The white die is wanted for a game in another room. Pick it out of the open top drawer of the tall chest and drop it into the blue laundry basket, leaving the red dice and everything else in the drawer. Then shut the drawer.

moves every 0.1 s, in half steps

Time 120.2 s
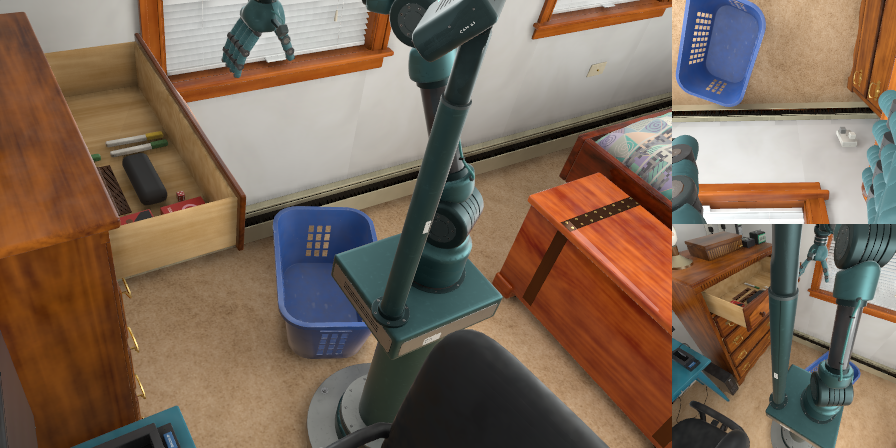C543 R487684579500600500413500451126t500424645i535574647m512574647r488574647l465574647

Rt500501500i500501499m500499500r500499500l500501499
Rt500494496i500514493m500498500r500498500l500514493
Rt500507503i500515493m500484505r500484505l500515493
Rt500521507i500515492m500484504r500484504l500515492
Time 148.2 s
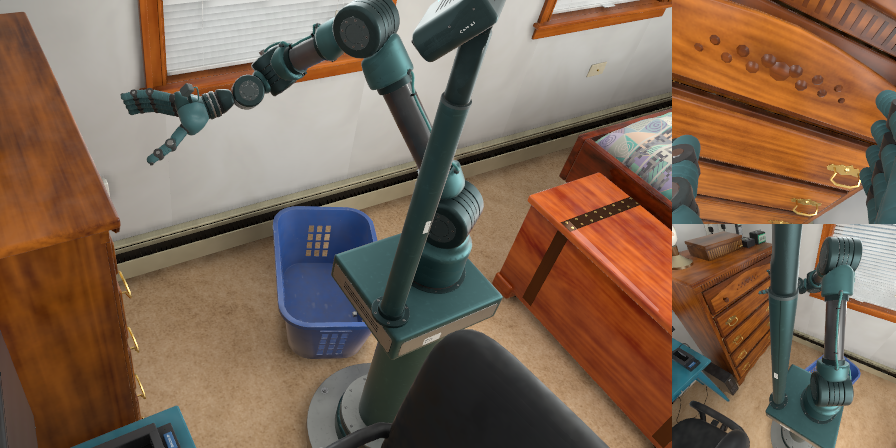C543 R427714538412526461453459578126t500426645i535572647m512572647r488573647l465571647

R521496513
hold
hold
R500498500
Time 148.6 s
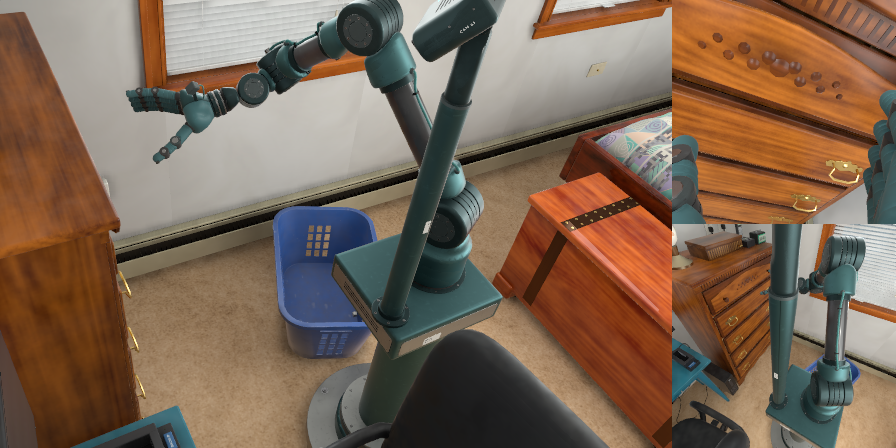C543 R430713540412526461453459578126t500424644i535574647m512574647r488575647l465574647

hold
hold
hold
hold
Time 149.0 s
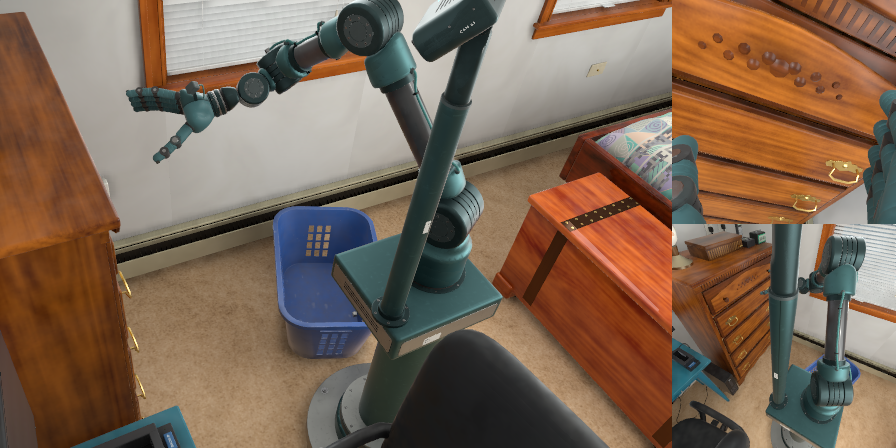C543 R430713540412526461453459578126t500424644i535574647m512574647r488575647l465574647

hold
hold
hold
hold
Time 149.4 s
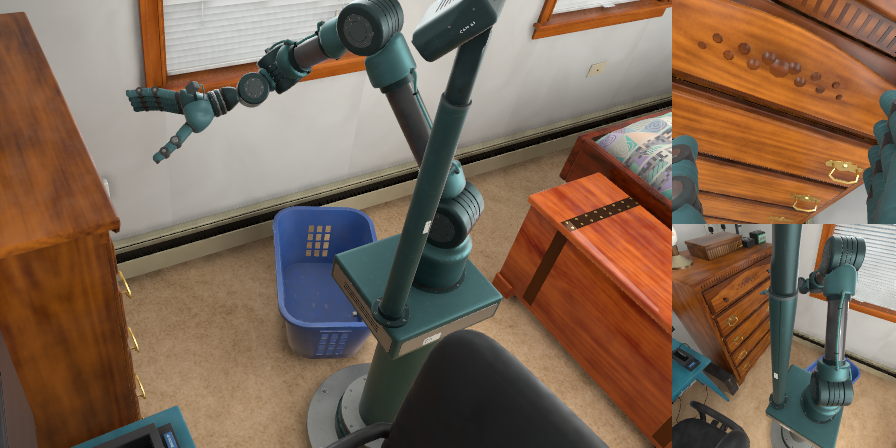C543 R430713540412526461453459578126t500424644i535574647m512574647r488575647l465574647

hold
hold
hold
hold
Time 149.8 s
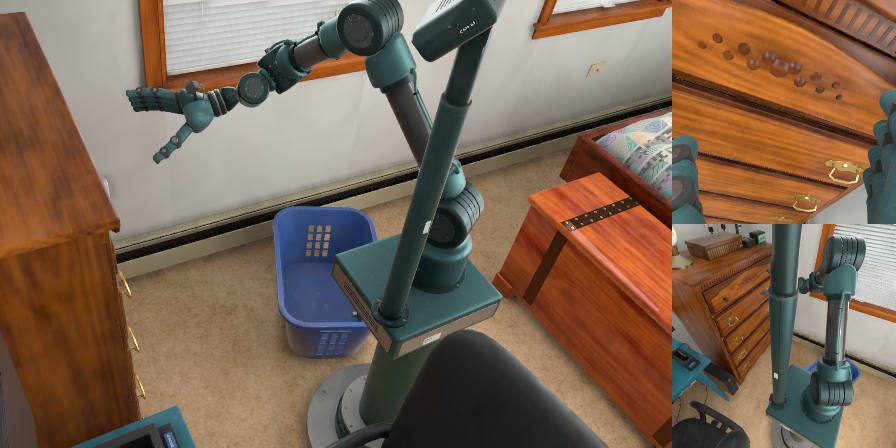C543 R430713540412526461453459578126t500424644i535574647m512574647r488575647l465574647

done
